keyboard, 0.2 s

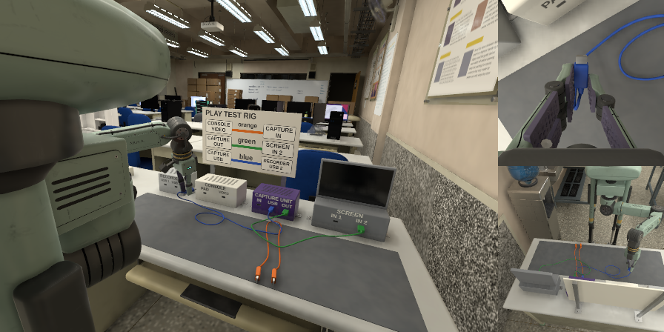R -217 341 807, 1 96 30, 65 22 -73, 15. Base. Camera 435, 1 28 96, 100 -5 0

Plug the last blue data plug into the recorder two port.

> a44 f1 w33 k5 q10 l2 x7
